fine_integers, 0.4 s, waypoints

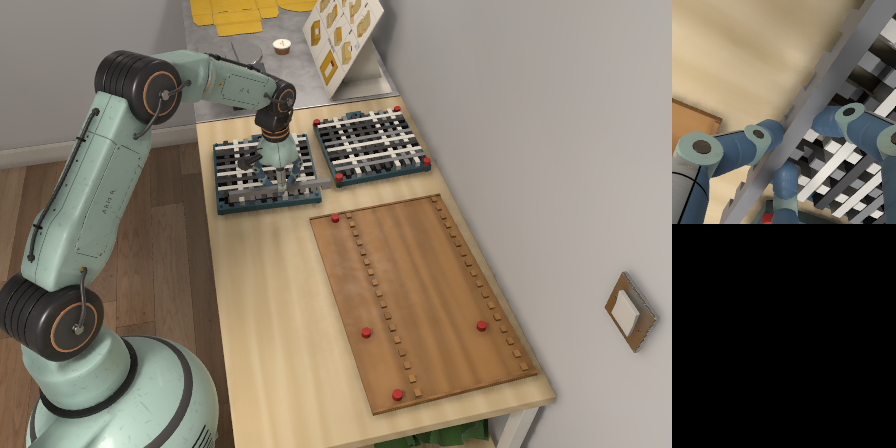R -21 -590 84, -1 0 -100, 69 -73 -1, 27, tips 0 -9 146, 24 14 146, -24 15 147. Base. Camera -702 254 1073, 37 -59 -72, -85 -53 0
-2092,-58962,8414,-29142,-11558,47,2719,0,-876,14649,2420,1409,14647,-2371,1493,14651,0,0,0

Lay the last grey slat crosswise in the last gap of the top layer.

3081,-60444,6414,-29202,-11435,50,1247,0,54,14161,2048,718,14425,-2048,846,14461,31,-27,1
